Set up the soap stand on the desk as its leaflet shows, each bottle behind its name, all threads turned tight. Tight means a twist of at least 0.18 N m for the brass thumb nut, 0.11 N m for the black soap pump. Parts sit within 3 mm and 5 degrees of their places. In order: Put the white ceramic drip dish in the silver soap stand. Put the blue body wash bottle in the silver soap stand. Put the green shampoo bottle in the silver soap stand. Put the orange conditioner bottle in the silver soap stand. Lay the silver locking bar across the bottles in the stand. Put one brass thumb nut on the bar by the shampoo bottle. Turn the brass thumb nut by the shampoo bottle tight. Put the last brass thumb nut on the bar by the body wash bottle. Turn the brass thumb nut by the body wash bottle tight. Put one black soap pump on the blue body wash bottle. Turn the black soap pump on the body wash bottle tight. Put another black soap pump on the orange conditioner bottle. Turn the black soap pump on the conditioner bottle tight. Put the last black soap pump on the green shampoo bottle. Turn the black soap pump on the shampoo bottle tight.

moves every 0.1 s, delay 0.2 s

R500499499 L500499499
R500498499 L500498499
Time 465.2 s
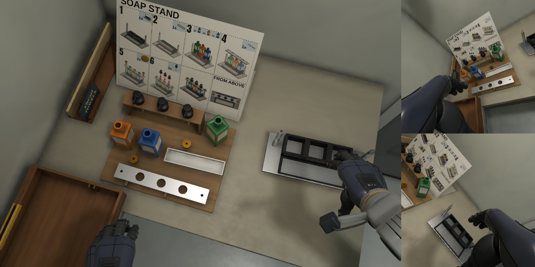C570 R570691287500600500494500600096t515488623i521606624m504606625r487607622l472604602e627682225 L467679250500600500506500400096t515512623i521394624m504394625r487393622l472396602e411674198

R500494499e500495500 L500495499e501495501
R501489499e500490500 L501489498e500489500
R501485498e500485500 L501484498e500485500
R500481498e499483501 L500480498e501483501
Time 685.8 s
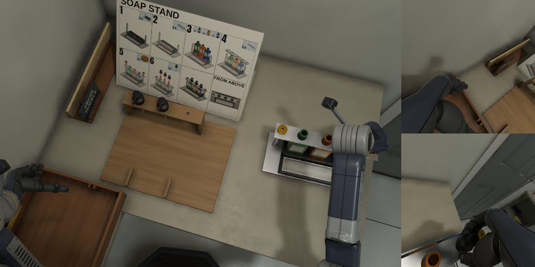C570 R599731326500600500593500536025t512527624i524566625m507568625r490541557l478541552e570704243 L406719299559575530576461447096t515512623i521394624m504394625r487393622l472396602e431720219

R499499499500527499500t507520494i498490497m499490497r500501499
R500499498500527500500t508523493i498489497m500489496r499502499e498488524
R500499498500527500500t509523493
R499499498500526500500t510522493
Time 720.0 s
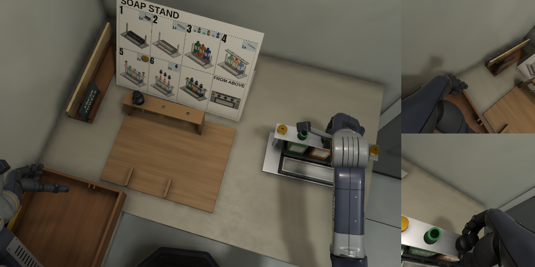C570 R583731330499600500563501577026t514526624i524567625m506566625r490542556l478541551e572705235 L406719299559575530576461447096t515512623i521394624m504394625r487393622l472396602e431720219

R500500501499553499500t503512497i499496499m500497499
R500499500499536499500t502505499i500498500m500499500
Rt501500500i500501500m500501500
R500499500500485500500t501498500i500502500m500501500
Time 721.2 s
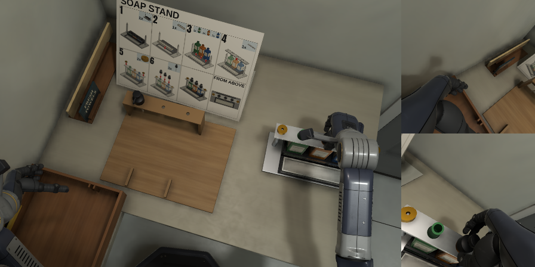C570 R583731330500600500522500598031t515524624i524570625m506569625r490540564l479539558e576702230 L406719299559575530576461447096t515512623i521394624m504394625r487393622l472396602e431720219

Rt500503500i500499500m500499500
Rt501509498i499498499m500497498r500500499l500500499
Rt501515497i499496499m500495498r500500497l500500497
Rt501516496i499495499m500494498
Ri500494499m500493498r500500497l501500497
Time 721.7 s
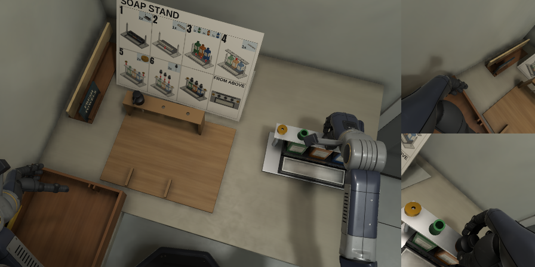C570 R583731330500600500520500598027t515525625i523566625m506567625r490540565l479539559e576702230 L406719299559575530576461447096t515512623i521394624m504394625r487393622l472396602e431720219

R500499500500506500500t501520494i499491497m500490496r500500497
R500499500500521500500t502523493i499490497m500488496l501501498
R499499500500533500500r500500497l500500498e490506511
R499499500500538500500l500500498
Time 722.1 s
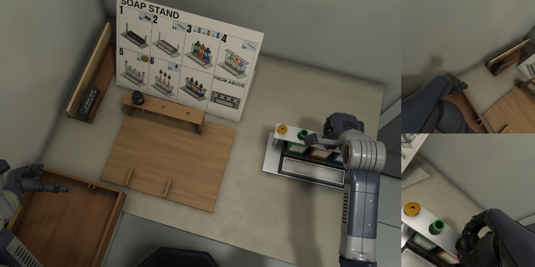C570 R583731330500600500528500596025t515526624i524565625m506567625r490540561l479539556e575704231 L406719299559575530576461447096t515512623i521394624m504394625r487393622l472396602e431720219

R499499500500537500500r500501497l500500498
R499499499500533499500l500501498
R500499499500529499500t505523493l500501498e496496521
R500499499500528500500
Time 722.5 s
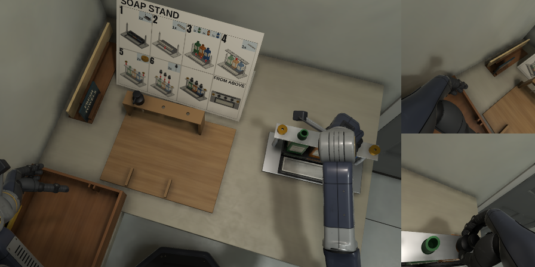C570 R583731330499600500573501568024t512526624i524565625m507567625r490540558l479540553e570705239 L406719299559575530576461447096t515512623i521394624m504394625r487393622l472396602e431720219

R500499499500528500500t508523493m499488495r500501499l500501499
R500499499499527500500
R499499499499523500500t510523493m499487495r499501499
R499499498500513499500
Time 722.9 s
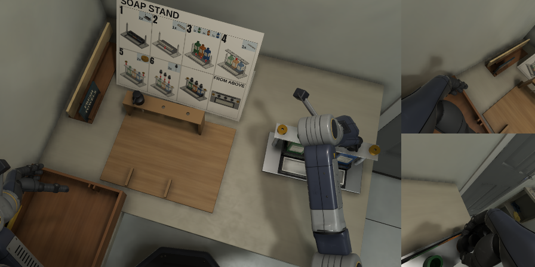C570 R583731330500600500595500532024t510527624i524564625m507567625r490541557l478541551e568703248 L406719299559575530576461447096t515512623i521394624m504394625r487393622l472396602e431720219

Rt514523493r500502499
hold
R500499498t516523493m498485494
Rt510514497i498495499m499491497
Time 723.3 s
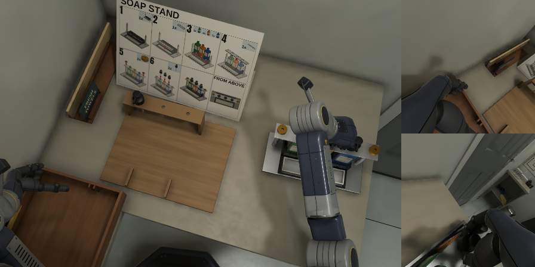C570 R583731330501600500599499517024t508527624i525564625m508568625r490543556l478542551e567702251 L406719299559575530576461447096t515512623i521394624m504394625r487393622l472396602e431720219

Rt502502500i500499500m500498500r500499500
Rt500499500i500501500m500501500
Rt500498500i500503500m500502500
R500499499500495501500t501497500i500504500m500504500
R500499499500480501500t502494500i500506500m500506500r500500502l500499501e508503484
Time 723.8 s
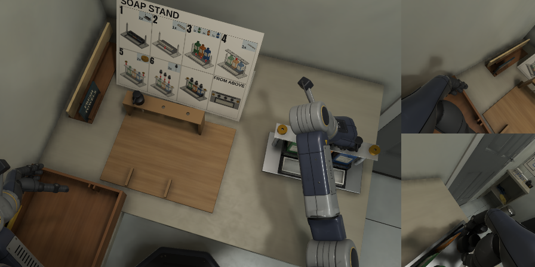C570 R583731330500600500599500516028t507525624i525566625m507569626r490542556l478542551e567702251 L406719299559575530576461447096t515512623i521394624m504394625r487393622l472396602e431720219

R499499499500467500500t505491500i499510500m500508499r500499504
R499499499500463500500t505493500m499505499l501498505
R499500499500462500500t505496500r500498506l501499504e508503472
R500500499501462500500i499502500r500500504
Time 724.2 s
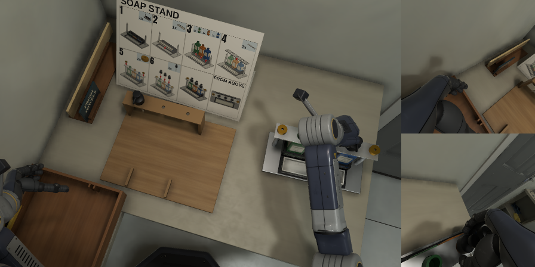C570 R583731330500600499583501555045t511517624i525576625m507577625r490542559l478540553e570705241 L406719299559575530576461447096t515512623i521394624m504394625r487393622l472396602e431720219

R499497499501469500500r499500504l500500502
R499490499501484500500
R499480499500495501500r500500502l500500502
R499467499t501500500l500500502e514486509
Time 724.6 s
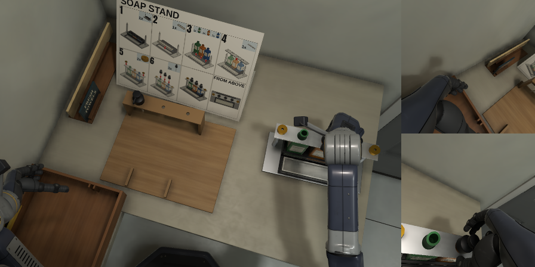C570 R583729330500600500552500585047t514516624i524577625m506578625r490541564l478539557e573704233 L406719299559575530576461447096t515512623i521394624m504394625r487393622l472396602e431720219

R496457500500500500500t501501500r500499502l501500502e516481514
R488453502500498500500t501508500i500497500m500497500r500499500l501500501e514480519
R475458505500496500500t500501500i500500501m500499500r500500501e510481523
R462473509500494500500t501509499i500495500m500495499r500500499l500500499e503487524
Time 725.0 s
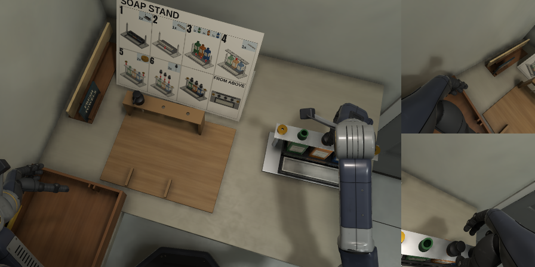C570 R581712331500600500550500586045t515517624i524577625m506577625r490540566l479539559e579697239 L406719299559575530576461447096t515512623i521394624m504394625r487393622l472396602e431720219

R452488512500492500500t500501500i500499500m500499500r500500501l500500501e495493523
R447499512500491500500t500508499i500495499m500496499r500500498l500500499e490498521
R447505512500491500500t499496501i500501500m500501501r500500501l500500501e488500520
R448508512500491500500e487501521
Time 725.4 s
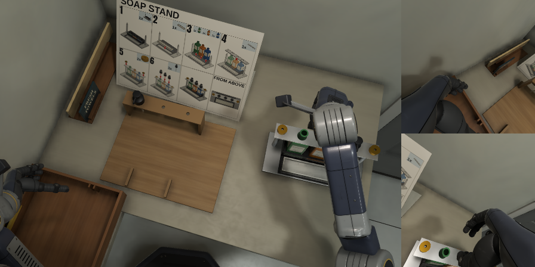C570 R561705336500600500540500592036t515523624i524574625m506574624r490540566l479539559e578693249 L406719299559575530576461447096t515512623i521394624m504394625r487393622l472396602e431720219

R448508512500491500500r500500501e486500522
R448507512500491500500e484499522
R448507512501491501500e483497522
R447507511501491501500
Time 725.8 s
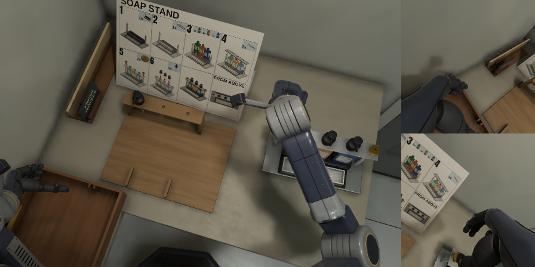C570 R538709342500600499527501596041t514519624i524575625m506575625r490540566l479539560e571693259 L406719299559575530576461447096t515512623i521394624m504394625r487393622l472396602e431720219

R447507511500491500500
R448507512500491500500
R448507512500491500500e477493522
R448507512501491500500e476491522
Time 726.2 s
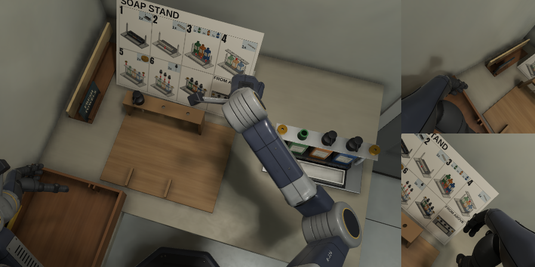C570 R515713347500600499513501599041t514519624i524575625m506575625r490540566l479539560e562691269 L406719299559575530576461447096t515512623i521394624m504394625r487393622l472396602e431720219

R448507512501491501500e474492521
R449507511500491501500e471492520
R449507511500491500500e469491518
R448507512501491500500e467489517
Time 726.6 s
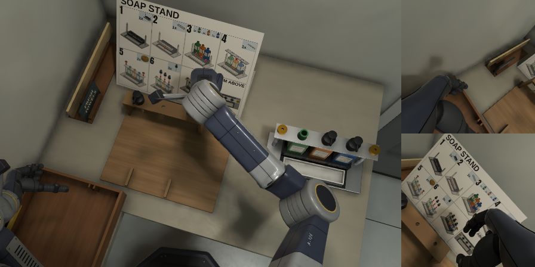C570 R491716353500600499499501600041t514519624i524575625m506575625r490540566l479539560e550687279 L406720299559575530576461447096t515512623i521394624m504394625r487393622l472396602e431720219

R448507512501491501500e465489515
R449507512501491501500e463488513
R451509511501492501500e462488511
R455512510501493501500
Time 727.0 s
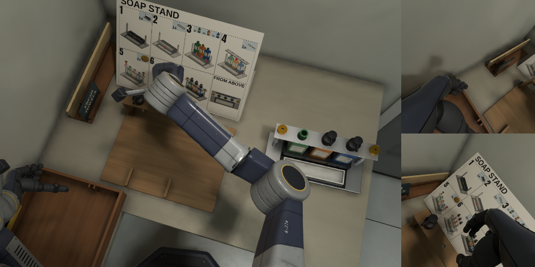C570 R468720359500600499485501599041t514519624i524575625m506575625r490540566l479539560e534682286 L406720299559575530576461448096t515512623i521394624m504394625r487393622l472396602e431720219

R465513508501494500500
R480513504501496500500
R493511502
R500505500
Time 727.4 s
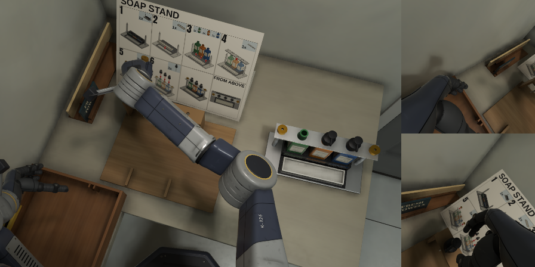C570 R452726363501600499476501597041t514519624i524575625m506575625r490540566l479539560e520679288 L406720299559575530576461447096t515512623i521394624m504394625r487393622l472396602e431720219

hold
hold
hold
hold
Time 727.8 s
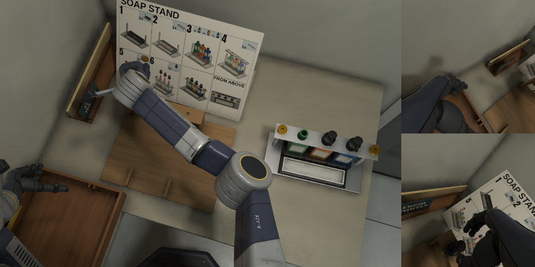C570 R452727363500600500476500597041t514519624i524575625m506575625r490540566l479539560e520679288 L406720299559575530576461447096t515512623i521394624m504394625r487393622l472396602e431720219

R501500499
R502500499
R503499498
R502499498
hold
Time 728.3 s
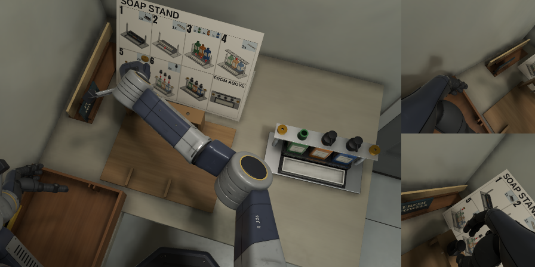C570 R452727363500600500476500597041t514519624i524575625m506575625r490540566l479539560e520679288 L406720299559575530576461447096t515512623i521394624m504394625r487393622l472396602e431720219

hold
R501504499
R501511499
R501520499
R501524499
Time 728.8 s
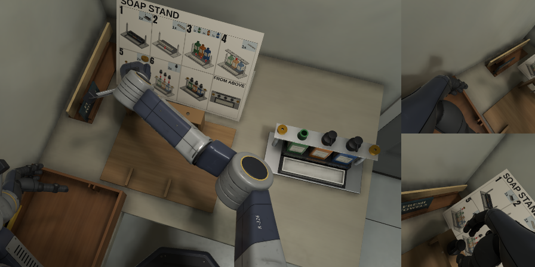C570 R452729363500600500476500597041t514519624i524575625m506575625r490540566l479539560e520680287 L406720299559575530576461447096t515512623i521394624m504394625r487393622l472396602e431720219

R501521499
R501514499t501505500i500496500m500496500
R501507499500499501500t501506500i500489500m500489500
Rt500506500m500495500
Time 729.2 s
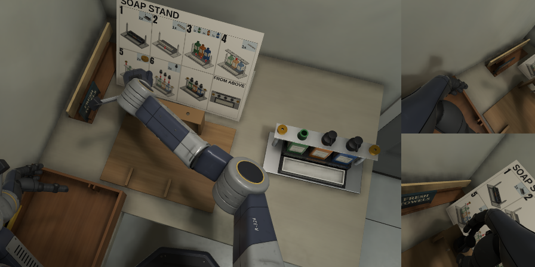C570 R452738363500600500476500597041t514519624i524575625m506575625r490540566l479539560e518683285 L406720299559575530576461447096t515512623i521394624m504394625r487393622l472396602e431720219

R501499499500500500500t500505500i500495500m500494500
Rt500503499i500500499m500499499
Rt501509498i499497499m500496499r500500498l500500498
Rt502514496i499494498m500494497r500500497
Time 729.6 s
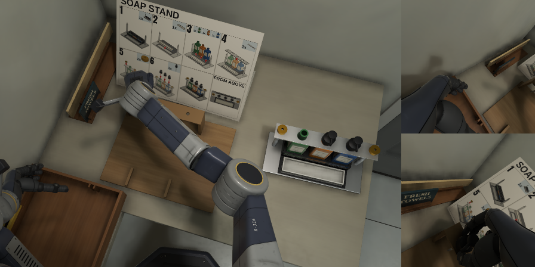C570 R452740363500600500476500597028t515524625i524567626m506567626r490540566l479539560e518683285 L406720299559575530576461447096t515512623i521394624m504394625r487393622l472396602e431720219

Rt501514496r500500497l501500497
Ri499492498m499492497r500500497
R501497498t501514497r500500497l501501498
R501492498r500500497l501500498
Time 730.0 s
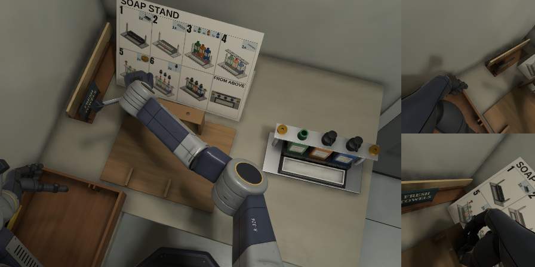C570 R452740363500600500476500597026t515525624i524567625m507567625r490540563l479539557e518683285 L406720299559575530576461447096t515512623i521394624m504394625r487393622l472396602e431720219

R501486499m500493498r500500497l500500498
R501474500
R501462499r500501497l500500498e506486508
R502454499e506481510
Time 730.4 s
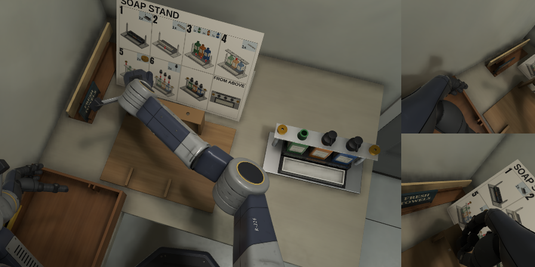C570 R452735363500600500476500597026t515525624i524566625m506566625r490540560l479540554e519682286 L406720299559575530576461447096t515512623i521394624m504394625r487393622l472396602e431720219

R504450498l500501498
R512451496
R522456493r499501499
R535468490
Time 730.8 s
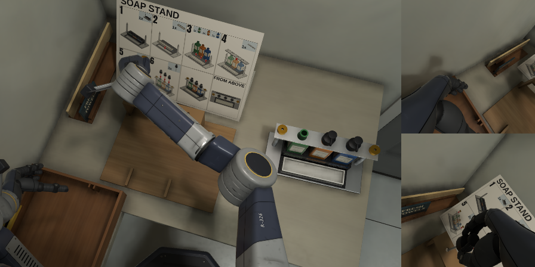C570 R454715363500600500476500597026t515525624i524566625m506566625r490541557l479540552e524675290 L406720299559575530576461447096t515512623i521394624m504394625r487393622l472396602e431720219

R544480488r500501499l500501499e538504496
R549491487e541508492
R551497486499499500500e541512487
R551499486r499501499
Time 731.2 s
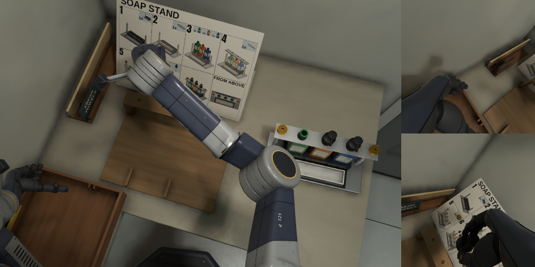C570 R469702359500600500476500597026t515525624i524566625m506566625r490542557l478541551e539676288 L406720299559575530576461447096t515512623i521394624m504394625r487393622l472396602e431720219

R551498486
R551499486499499500500
R550499486e533509478
R550499486500499499500
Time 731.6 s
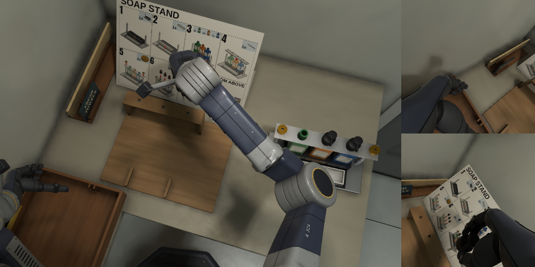C570 R492702353499600500475500597026t515525624i524566625m506566625r490543556l478542551e556683280 L406719299559575530576461447096t515512623i521394624m504394625r487393622l472396602e431720219

R550498486
R550498487
R549498487499499500500
R549498486e522504475
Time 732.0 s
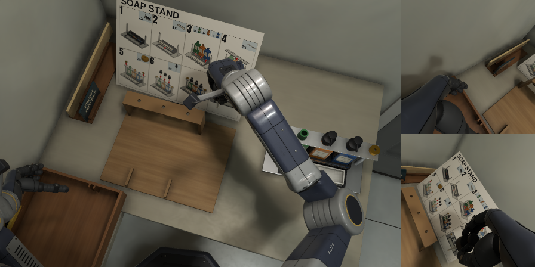C570 R514701347500600500473500596026t515525624i524566625m506566625r489543556l478542551e568687268 L406719299559575530576461447096t515512623i521394624m504394625r487393622l472396602e431720219

R549498486e521502475
R550498487e518502475
R549498487500499500500e515502476
R549498486e513502478
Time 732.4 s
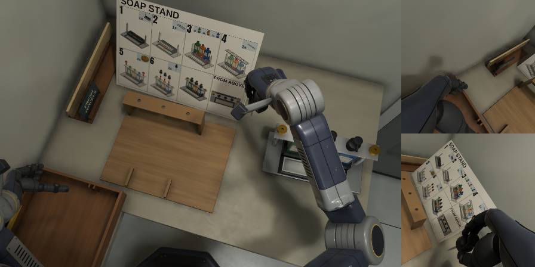C570 R537701342500600500473500596026t515525624i524566625m506566625r489543556l478542551e577689257 L406719299559575530576461447096t515512623i521394624m504394625r487393622l472396602e431720219

R548499486e512501479
R544503488
R538507490500499499500
R524509493
